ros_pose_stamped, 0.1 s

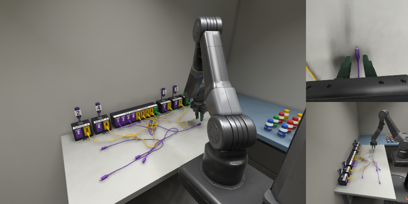R 434 -294 56, 2 -20 -98, -100 -8 0, 27. Base. Camera -173 452 585, 78 -48 -40, -53 -85 -2
pose: {position: {x: 0.4341, y: -0.2938, z: 0.0557}, orientation: {x: 0.729, y: -0.677, z: 0.074, w: 0.068}}
gripper: {position: 0.0267}
base: {forward: 0.0000, left: 0.0000, turn_left: 0.000}

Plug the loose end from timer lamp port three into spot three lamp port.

pose: {position: {x: 0.4333, y: -0.2941, z: 0.0415}, orientation: {x: 0.730, y: -0.677, z: 0.074, w: 0.068}}
base: {forward: 0.0001, left: 0.0000, turn_left: 0.000}
